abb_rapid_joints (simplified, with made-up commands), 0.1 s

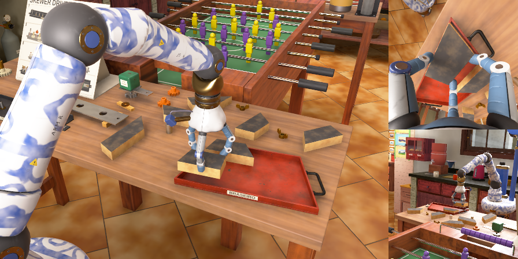R joints 15 34 -8 87 5 60 -27, 537 -184 75, -1 0 -100, 100 4 -1, 72, tips 0 -50 147, 36 21 146, -35 20 146. Torso joints 562. Base. Camera -172 -417 627, 79 30 -54, 34 -94 -1
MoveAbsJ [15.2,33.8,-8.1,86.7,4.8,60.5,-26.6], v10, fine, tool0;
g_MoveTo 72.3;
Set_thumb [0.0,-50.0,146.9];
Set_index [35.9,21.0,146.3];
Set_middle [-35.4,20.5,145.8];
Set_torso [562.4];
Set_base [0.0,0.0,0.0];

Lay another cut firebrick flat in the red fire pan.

MoveAbsJ [15.1,34.6,-8.2,85.6,4.6,61.5,-26.3], v50, fine, tool0;
g_MoveTo 57.0;
Set_thumb [0.0,-31.8,143.9];
Set_index [28.3,8.5,143.4];
Set_middle [-30.1,8.9,143.2];
